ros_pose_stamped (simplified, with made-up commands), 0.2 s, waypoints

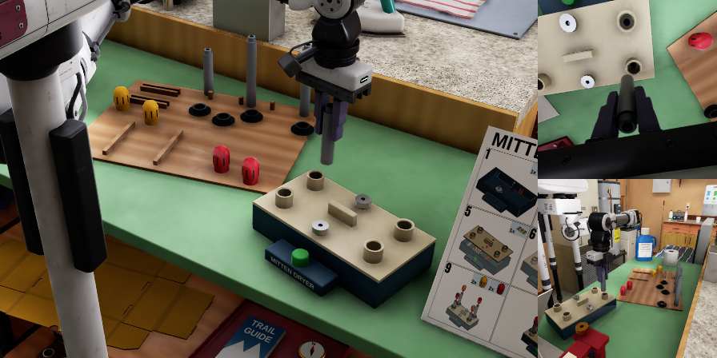R 601 -267 171, 0 0 -100, 27 96 0, 20. Base. Camera -363 -627 768, 75 36 -56, 45 -90 2
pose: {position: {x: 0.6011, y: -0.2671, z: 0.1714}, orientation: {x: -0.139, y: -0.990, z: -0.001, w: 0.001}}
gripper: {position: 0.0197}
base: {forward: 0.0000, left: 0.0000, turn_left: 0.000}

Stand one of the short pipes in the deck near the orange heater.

pose: {position: {x: 0.5624, y: -0.3064, z: 0.1749}, orientation: {x: -0.139, y: -0.990, z: 0.001, w: 0.001}}
gripper: {position: 0.0005}
base: {forward: -0.0001, left: 0.0000, turn_left: 0.000}
